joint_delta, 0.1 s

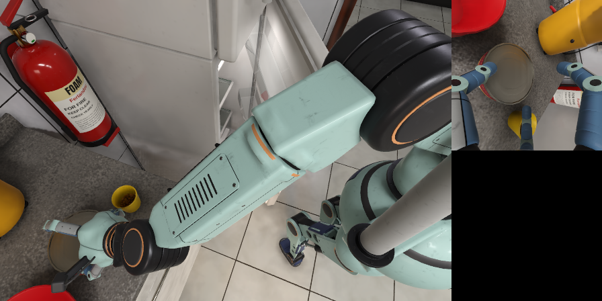R joints -84 50 82 81 -28 -8, 164 751 989, 47 65 -60, 87 -26 41, 100, tips 0 -58 146, 50 29 147, -50 29 146. Torso joints 288. Camera -58 523 1510, 47 -21 -86, -41 -91 0

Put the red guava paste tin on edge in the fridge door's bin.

R520548412534535428499t500500500i500500500m500500500
